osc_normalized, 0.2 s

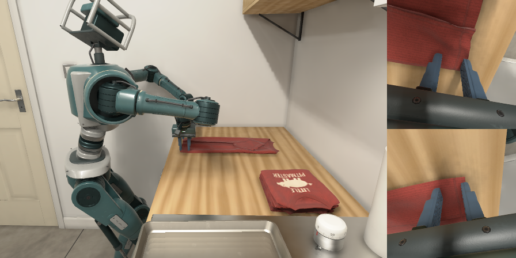R 372 -8 854, 7 17 -98, -91 42 0, 30. L 439 143 851, -3 -4 -100, -90 43 1, 30. Base. Camera -3 -1076 1329, 35 88 -32, 93 -37 -1

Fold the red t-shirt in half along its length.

[0.000, 0.000, -0.011, 0.000, 0.000, 0.000, 0.46, 0.000, 0.000, -0.010, 0.000, 0.000, 0.000, 0.46, 0.000, 0.000, 0.000]
